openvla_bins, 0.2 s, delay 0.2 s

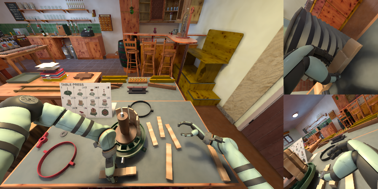R 225 200 540, -99 13 11, 0 -63 77, 43, tips 13 12 104, 20 67 105, 5 66 105. L -130 387 469, 21 77 61, -11 -60 79, 25, tips 13 -21 104, 20 -58 105, 5 -59 105. Base. Head 0 32. Camera 631, 0 -79 -62

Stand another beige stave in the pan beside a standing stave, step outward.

128 128 128 128 128 128 136 128 128 128 128 128 128 128 128 128 124 108 109 106 112 120 32 128 126 126 128 129 128 128 129 128 128 128 128 128 128
